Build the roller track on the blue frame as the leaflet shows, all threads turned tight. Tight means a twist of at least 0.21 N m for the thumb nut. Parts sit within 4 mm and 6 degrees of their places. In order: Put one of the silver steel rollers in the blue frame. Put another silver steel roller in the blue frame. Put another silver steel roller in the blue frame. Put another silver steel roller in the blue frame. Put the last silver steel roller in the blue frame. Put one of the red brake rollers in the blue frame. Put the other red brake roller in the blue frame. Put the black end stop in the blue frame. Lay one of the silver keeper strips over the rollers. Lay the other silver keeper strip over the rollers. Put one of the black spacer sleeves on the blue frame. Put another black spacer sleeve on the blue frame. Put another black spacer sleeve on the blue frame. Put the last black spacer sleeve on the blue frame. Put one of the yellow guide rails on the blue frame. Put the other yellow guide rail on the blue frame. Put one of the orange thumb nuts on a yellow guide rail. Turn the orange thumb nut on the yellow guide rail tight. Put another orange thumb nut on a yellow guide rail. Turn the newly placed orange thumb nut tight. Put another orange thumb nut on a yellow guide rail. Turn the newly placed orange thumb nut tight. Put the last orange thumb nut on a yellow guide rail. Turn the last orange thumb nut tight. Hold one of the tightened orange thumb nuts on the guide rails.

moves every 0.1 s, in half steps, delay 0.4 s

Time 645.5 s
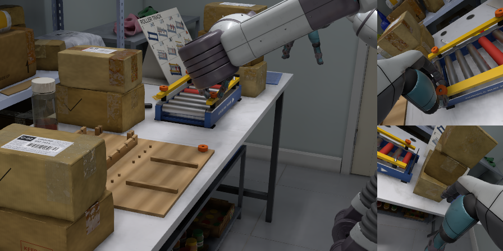C520 R615610756500600500419500559119t521486652i530630654m506630655e725601687 L528623676500600499597500476019t525463652i534422655m509425652e518570560

L500498500501520498500e492480480
L502498501501514498500
L502498501500514500500
L502498501500514500500
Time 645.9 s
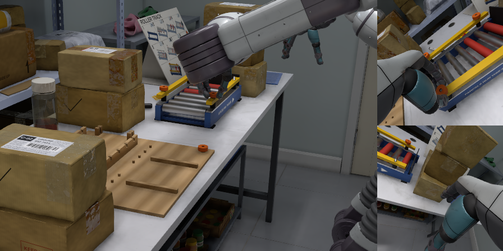C520 R615610756500600500419500559119t521486652i530630654m506630655e725601687 L528623676500600499588500452018t524462652i534422655m509427652e515565554

L502498501500514500500
L502498501501514498500
L502498501501516498500t498473490i496521493m499505498
L503498499500516500500
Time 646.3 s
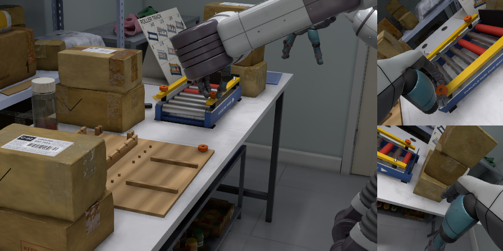C520 R615610756500600500419500559119t521486652i530630654m506630655e725601687 L528623676500600499583500444018t523462652i535422655m509427652e513562551

L504498500500514500500
L502498501500514500500
L502498501501514498500
L502498501501514498500e494484490
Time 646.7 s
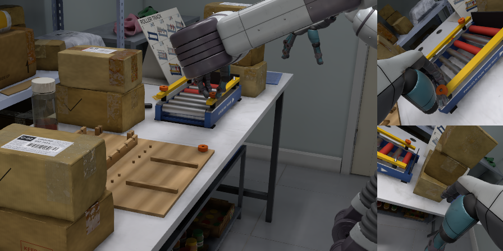C520 R615610756500600500419500559119t521486652i530630654m506630655e725601687 L528623676500600500577500437018t523462652i534421655m509427652e513560548

L503498499500514500500
L503498499500516500500
L502498501500516500500t497474491i498523492
L500500500500498500500
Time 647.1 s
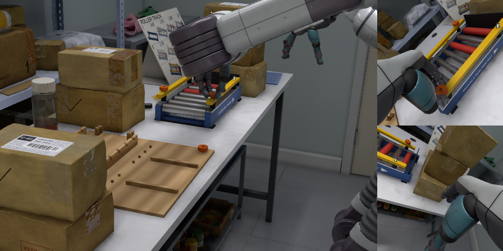C520 R615610756500600500419500559119t521486652i530630654m506630655e725601687 L528623676500600500571500430018t523461652i533421655m508427653e512558546

hold
hold
L502500501
hold
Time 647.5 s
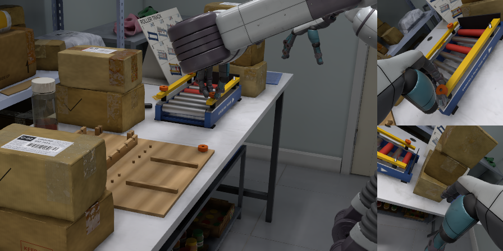C520 R615610756500600500419500559119t521486652i530630654m506630655e725601687 L528623676500600500567501426017t522461652i535421655m508427652e512557545

Lt499480494i497516495m500503499
Lt499493498i499506498m500501499
Lt500501500i500499500m500499500
hold
Lt500501500
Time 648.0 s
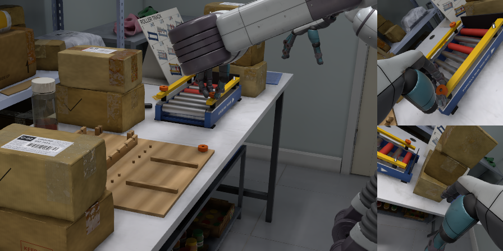C520 R615610756500600500419500559119t521486652i530630654m506630655e725601687 L528623676500600500569501428018t521462652i535421655m508426653e512558545

Lt500501500i500499500m500499500
Lt500503500i500498500m500497500
Lt500507500i499492499m500491500
Lt500507501m501488501
Lt500504500i499496499m501492501
L498496499t500501501i499500500
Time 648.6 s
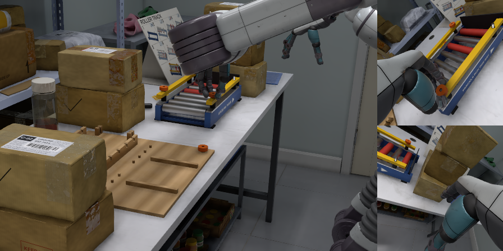C520 R615610756500600500419500559119t521486652i530630654m506630655e725601687 L528623676500600500569500427023t521464652i536418656m508424653e512558545

L498480495i499502500m500500501
L498464486
L496456460500498500500e492470462
L489462429500496500500e496468433
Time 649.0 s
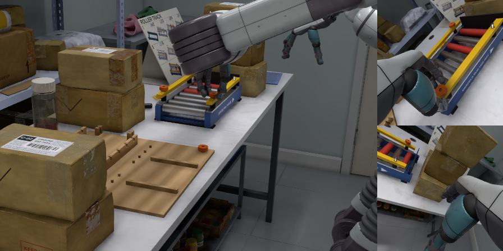C520 R615610756500600500419500559119t521486652i530630654m506630655e725601687 L528623676500600500569500427037t521470653i535412654m509414654e512558545

L485480402500494500500e506476404
L482500390498492499500e518486390
L482512385498490499500e527490386
L482514385500490500500e532486384
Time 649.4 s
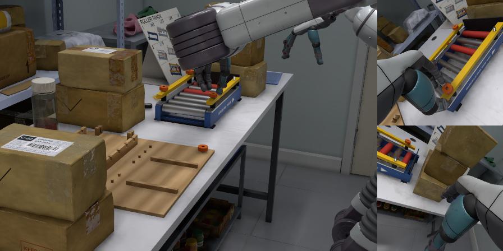C520 R615611757500600500419500559119t521486652i530630654m506630655e725601687 L527617671499600500569501428036t521470654i534414655m509414655e511554542

L484516386498490499500e536486384
L482516385498490499500e542484387
L482518385498490499500e549480390
L483526388498490499500e553482395
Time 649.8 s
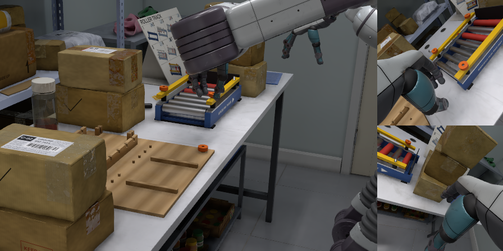C520 R615610756500600500419500559119t521486652i530630654m506630655e725600687 L523616649499600500573501432036t521470654i534414655m509414655e514551520

L484544404500492500500e553492413
L490566423500492500500e546506436
L492568453
L496558478498498499500
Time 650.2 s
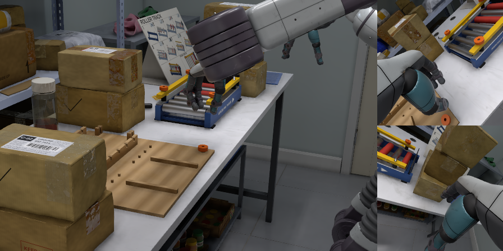C520 R615610756500600500419500559119t521486652i530630654m506630655e725601687 L520620625500600500578500437036t521470654i534414655m509414655e522548497

L498536495
hold
hold
hold
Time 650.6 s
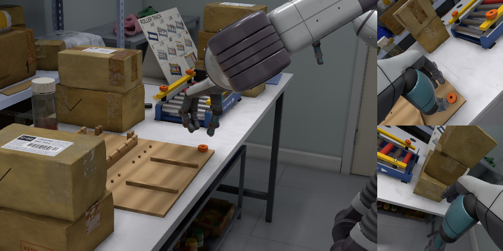C520 R615610756500600500419500559119t521486652i530630654m506630655e725601687 L517632612500600500580500441036t521470654i534414655m509414655e532548483

hold
hold
L497500501
L497498501
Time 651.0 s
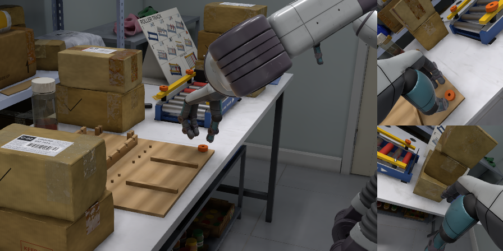C520 R615610756500600500419500559119t521486652i530630654m506630655e725601687 L518635611500600500581500441036t521470654i534414655m509414655e533550483

hold
hold
hold
L506518501
L512536504502500501500
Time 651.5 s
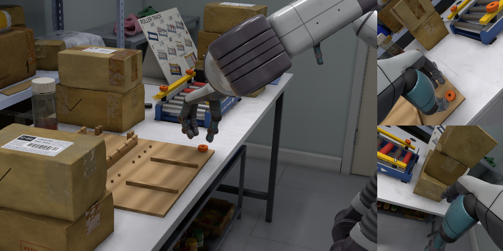C520 R615610756500600500419500559119t521486652i530630654m506630655e725601687 L517634612500600500581500441036t521470654i534414655m509414655e532550483

L512542504
L505532503
L502526501e499508506
L500524500
hold
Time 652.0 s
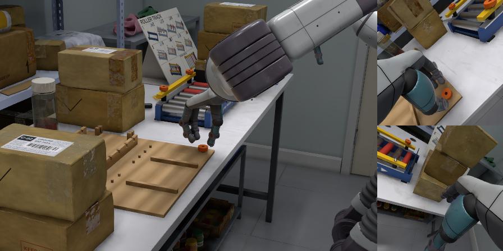C520 R615611756500600500419500559119t521486652i530630654m506630655e725601687 L519640612500600500581500441036t521470654i534414655m509414655e533553484

hold
hold
hold
hold
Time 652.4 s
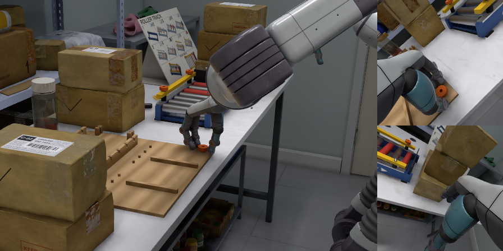C520 R615610756500600500419500559119t521486652i530630654m506630655e725601687 L519644612500600500581501441036t521470654i534414654m509414655e533555485

L500502500t500496500i500503500m500504500
Lt500494500i500505500m500505500
Lm500505500
Lt500494500i500505500m500505500
Lt500493499i500505500m500505500
Lt500493499i500505500m500505500
Lt500493499i500505500m500505500
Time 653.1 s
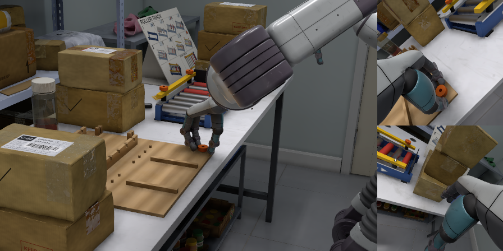C520 R615610756500600500419500559119t521486652i530630654m506630655e725601687 L519644612500600500581500441029t521467654i534418655m509419655e533555485

Lt500498500i500501500m500501500
L500502500t501495499i499502499m500502499
Lt501491497i499504498m500503498
L500494500t501490497
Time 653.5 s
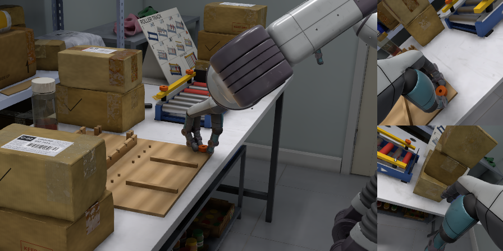C520 R615610756500600500419500559119t521486652i530630654m506630655e725601687 L519644612500600500581500441022t521465654i534421655m509423655e533555485

L500482500t501489497i500506498m500504498
L500466500t501490498i499506499
L500458500
L499440502500498500500
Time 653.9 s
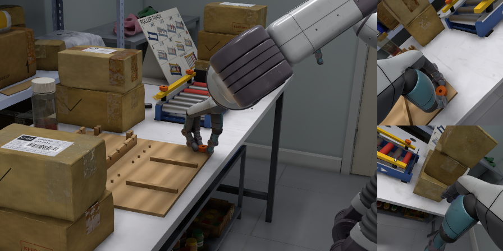C520 R615610756500600500419500559119t521486652i530630654m506630655e725601687 L519644612500600500581500441021t521464653i534422655m509424655e533555485

L501418503e488462496
L503404520500496500500e477460511
L511406544498494499500e460474538
L518428574498494499500e446500576
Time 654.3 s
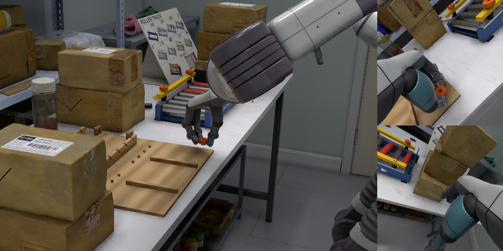C520 R615610756500600500419500559119t521486652i530630654m506630655e725601687 L519635612500600500581501441020t521463653i534422655m509424654e533551483

L525456600498494499500e439522608
L527482615498494499500e441536629
L527494619500494500500e449540640
L530498618500492500500e460540641
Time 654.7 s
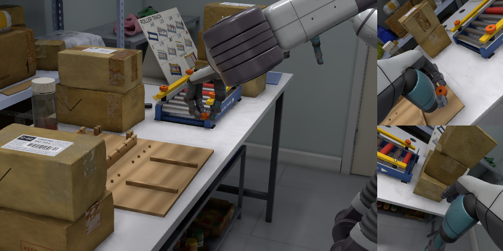C520 R615610756500600500419500559119t521486652i530630654m506630655e725600687 L521617620500600501583501444020t521463653i533422655m509424654e526546490

L531496616500492500500e470538642
L530494618499492502500e479532642
L529498616499492502500e487530641
L528496617502492501500e493524638
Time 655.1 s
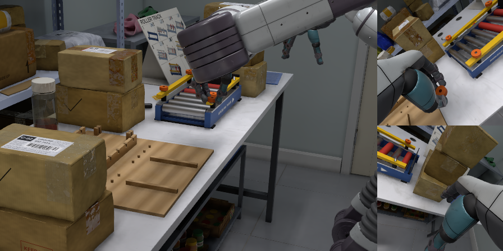C520 R615611756500600500419500559119t521486652i530630654m506630655e725601687 L527615643501600500585500448020t521463653i533422655m509424654e516554517

L529498616502492501500e502522633
L529496616502492501500e511516633
L531496616499494502500e517514630
L529496616500494500500e522510628
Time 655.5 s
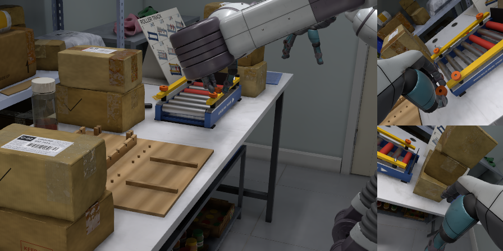C520 R615611756500600500419500559119t521486652i530630654m506630655e725601687 L533614667501600500588499453020t521463653i533422655m509424654e513560546

L529496616502494501500e529508625
L528496617502492501500e533504620
L530496618502494501500e540500619
L529496616502494501500e543498614
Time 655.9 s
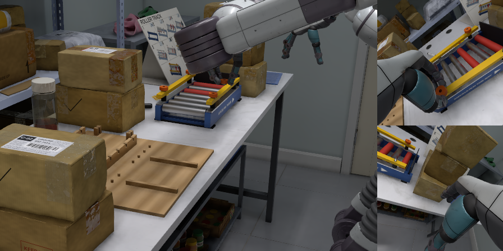C520 R615610756500600500419500559119t521486652i530630654m506630655e725600687 L539613691501600499591499458020t521463653i533422655m509424654e516563573

L526500612501496503500e547496607
L524508595501496503500e545498588
L517518569e536502561
L509522540e522506531
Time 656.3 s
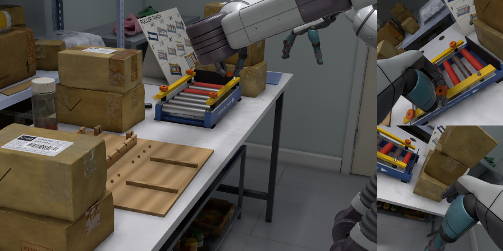C520 R615610756500600500419500559119t521486652i530630654m506630655e725600687 L544613712501600499592499462020t521463653i533422655m509424654e521563592

hold
L499502502
hold
hold
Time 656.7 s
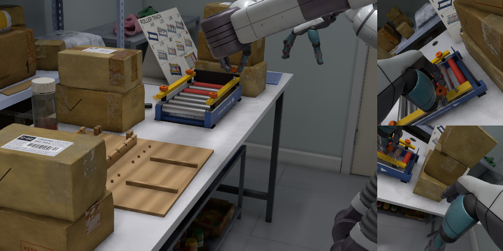C520 R615611757500600500419500559119t521486652i530630654m506630655e725600687 L549615729500600499593499464020t521463653i533422655m509424654e531563611

hold
L502506510503500499500
L503512520504500500500
L504514522504500500500
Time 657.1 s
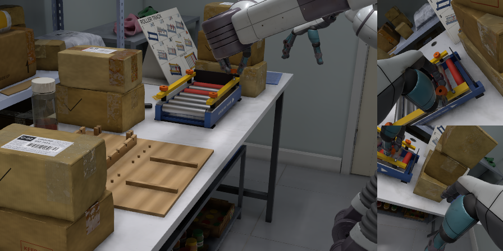C520 R615610756500600500419500559119t521486652i530630654m506630655e725601687 L549616730500600499593500464020t521463653i533422655m509424654e532563612

L503512520504500502500
L501510512
L502510505
L501512503
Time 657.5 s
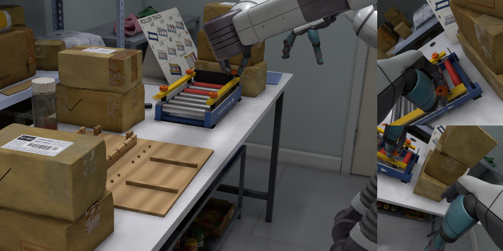C520 R615610756500600500419500559119t521486652i530630654m506630655e725601687 L550617733500600501593500464020t521463653i533422655m509424654e533564613

L502514501
L500514500
L500512500
L500508500
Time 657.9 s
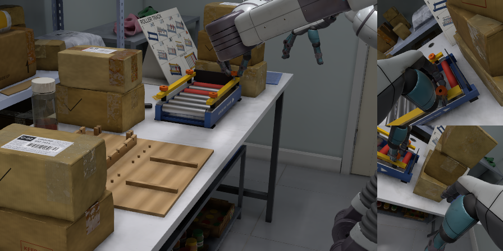C520 R615610756500600500419500559119t521486652i530630654m506630655e725601687 L550619735499600502593501464020t521463653i533422655m509424654e534565615

hold
hold
L500500500
hold
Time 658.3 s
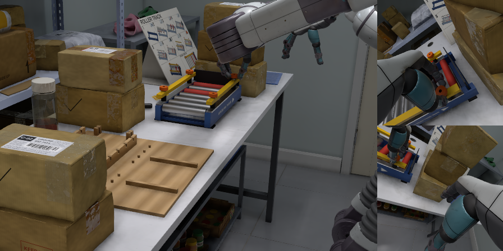C520 R615610756500600500419500559119t521486652i530630654m506630655e725601687 L550622735499600503593502464020t521464653i533422655m509424654e535566615

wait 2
Lt500492498i500505498m500502499
Lt500497500i500502500m500501500
Lt500501500i500499500m500499500
hold
Lt500501500m500499500
Li500499500m500499500
Lt500502500i500497500m500497500
Lt500506500i500493500m500493500
Lt500504500i500495500
hold
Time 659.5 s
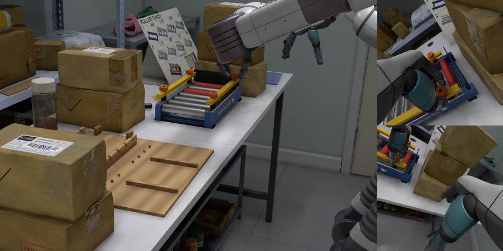C520 R615610756500600500419500559119t521486652i530630654m506630655e725601687 L550622735499600502593501464024t521466654i534420655m509423654e535567615

Lt501499499m500498500
hold
L501500503i500501500
L518504514498500499500
